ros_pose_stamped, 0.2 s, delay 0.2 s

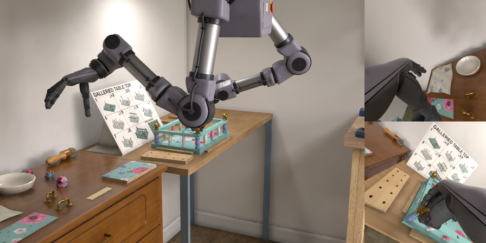R 242 -364 112, 0 0 -100, 98 -21 0, 18, tips 15 30 124, 22 63 125, 5 63 125, -12 43 56, -28 40 51. L 465 288 316, 12 34 -93, -88 -40 -26, 96, tips 15 12 123, 26 -105 124, 5 -106 125, -16 -106 122, -40 -102 103. Base. Camera -279 1528 604, 29 -93 -23, -96 -29 -1
right_pose: {position: {x: 0.2415, y: -0.3638, z: 0.1122}, orientation: {x: 0.777, y: 0.630, z: -0.001, w: 0.002}}
right_gripper: {position: 0.0184}
right_thumb: {thumb_x: 0.0147, thumb_y: 0.0298, thumb_z: 0.1241}
right_index: {index_x: 0.0219, index_y: 0.0634, index_z: 0.1249}
right_middle: {middle_x: 0.0050, middle_y: 0.0631, middle_z: 0.1250}
right_ring: {ring_x: -0.0118, ring_y: 0.0430, ring_z: 0.0556}
right_little: {little_x: -0.0277, little_y: 0.0400, little_z: 0.0509}
left_pose: {position: {x: 0.4655, y: 0.2881, z: 0.3156}, orientation: {x: -0.837, y: 0.517, z: 0.038, w: 0.177}}
left_gripper: {position: 0.0960}
left_thumb: {thumb_x: 0.0150, thumb_y: 0.0120, thumb_z: 0.1231}
left_index: {index_x: 0.0259, index_y: -0.1054, index_z: 0.1244}
left_middle: {middle_x: 0.0050, middle_y: -0.1062, middle_z: 0.1253}
left_ring: {ring_x: -0.0161, ring_y: -0.1063, ring_z: 0.1217}
left_little: {little_x: -0.0397, little_y: -0.1020, little_z: 0.1032}
base: {forward: 0.0000, left: 0.0000, turn_left: 0.000}

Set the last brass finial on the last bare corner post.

right_pose: {position: {x: 0.2447, y: -0.3647, z: 0.1110}, orientation: {x: 0.969, y: 0.245, z: -0.008, w: 0.004}}
right_gripper: {position: 0.0040}
right_thumb: {thumb_x: 0.0159, thumb_y: 0.0418, thumb_z: 0.1205}
right_index: {index_x: 0.0219, index_y: 0.0578, index_z: 0.1232}
right_middle: {middle_x: 0.0050, middle_y: 0.0558, middle_z: 0.1221}
right_ring: {ring_x: -0.0116, ring_y: 0.0421, ring_z: 0.0562}
right_little: {little_x: -0.0275, little_y: 0.0401, little_z: 0.0508}
left_pose: {position: {x: 0.4655, y: 0.2879, z: 0.3156}, orientation: {x: -0.837, y: 0.517, z: 0.038, w: 0.177}}
base: {forward: -0.0001, left: 0.0000, turn_left: 0.000}
